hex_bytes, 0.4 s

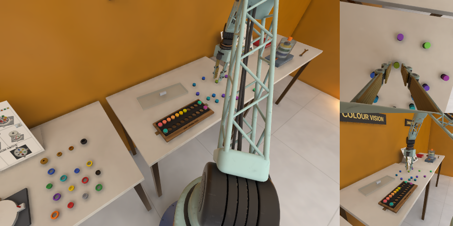R 372 733 1003, 0 100 0, 58 0 -81, 38. Camera 1645, 0 76 65, 100 0 0

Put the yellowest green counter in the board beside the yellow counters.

7FD8008E6800800800D36
